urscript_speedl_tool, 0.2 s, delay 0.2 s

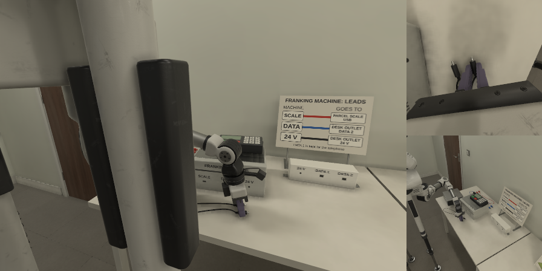R 119 441 545, 20 98 0, 1 0 -100, 11. Base. Camera 455, -1 30 96, 100 2 0

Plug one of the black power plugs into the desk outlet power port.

speedl(in_tool([0.080, 0.017, -0.130, 0.04, 0.00, -0.17]), a=5)
rq_move(254)
set_base([0.000, 0.000, 0.00])
